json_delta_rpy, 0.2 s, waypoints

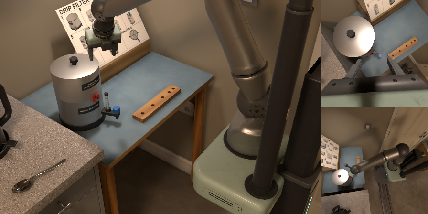R 593 59 1116, 35 -21 -91, -51 -86 0, 70. Base. Camera -284 891 1809, 48 -63 -61, -80 -60 -1

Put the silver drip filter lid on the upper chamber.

{"done": true}
